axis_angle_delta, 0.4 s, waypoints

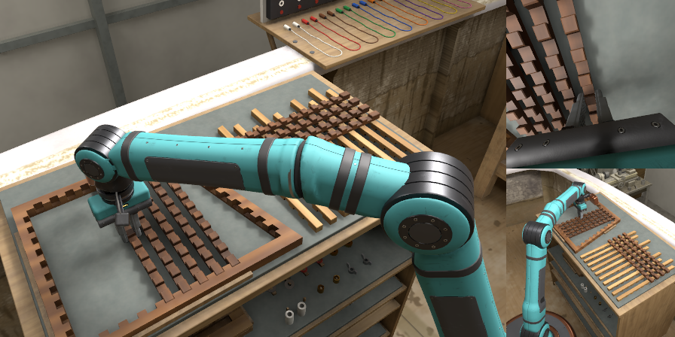R 543 626 33, 0 0 -100, -25 97 0, 18. Camera -143 564 788, 70 -22 -67, -32 -95 -2

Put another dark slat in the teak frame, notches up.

position: 0.0 0.0 1.3; rotation: -0.61 -0.56 -0.57 0.1; gripper: 2.8
